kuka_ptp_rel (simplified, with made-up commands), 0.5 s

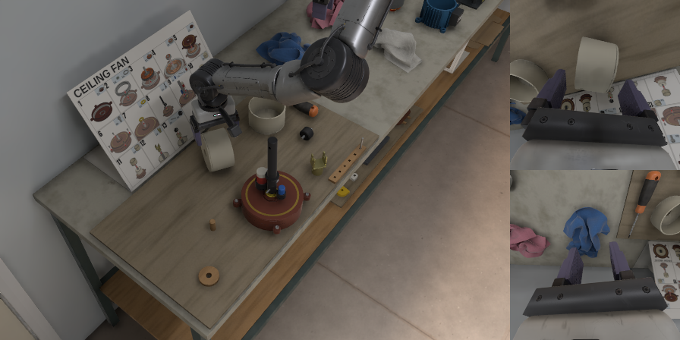R joints -39 11 -48 133 -22 -98 84, 60 -56 247, 0 0 -100, 67 74 0, 45. L joints 40 35 -81 83 50 -66 -32, 441 206 136, -1 0 -100, 100 8 0, 86. Torso joints 670. Base. Camera 615 1105 1105, -19 -60 -78, -96 30 0

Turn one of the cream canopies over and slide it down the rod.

R: PTP_REL {A1 -0.05, A2 0.03, A3 -0.01, A4 0.01, A5 -0.01, A6 0.02, A7 0.02}
L: PTP_REL {A1 -0.19, A2 -0.20, A3 -0.04, A4 -0.39, A5 -0.12, A6 0.27, A7 -0.07}
